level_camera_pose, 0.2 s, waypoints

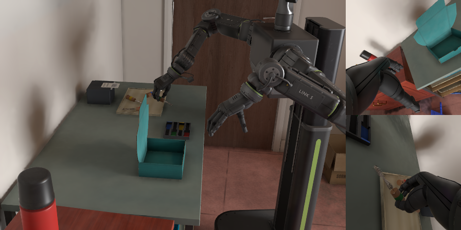R -41 726 1767, -20 94 28, -80 0 -60, 16, tips 13 24 104, 20 52 106, 6 53 105, -9 35 47, -18 35 43. L 167 533 1068, 0 100 0, 100 0 8, 81, tips 13 10 103, 18 -89 104, 3 -90 105, -11 -90 102, -24 -88 86. Base. Camera 787, 1 42 91, 100 -2 0
R490681692480594528420500440016t500500500i500500500m500500500r500500500l500500500 L542633517500600500600500508081t500500500i500500500m500500500r500500500l500500500 B500500500

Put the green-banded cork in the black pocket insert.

R492680683471594518446499416001t501509498i499495499m500496498r500501499l501499500
